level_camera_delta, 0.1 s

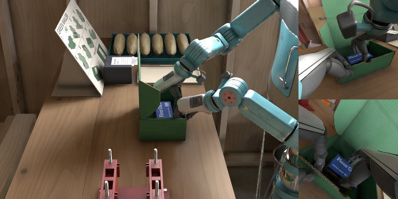R 52 720 1236, 0 100 0, -100 0 -5, 58, tips 15 11 125, 21 84 125, 4 84 125. L 117 708 1171, -9 84 54, 100 7 5, 0, tips 13 -41 124, 17 -53 125, 3 -53 125. Base. Camera 772, 0 48 88, 100 0 0

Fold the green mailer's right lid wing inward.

R500493500500500500504t500497500i500501500m500501500 L500502499500500500501t501475489i503517492m501508496 B500500500
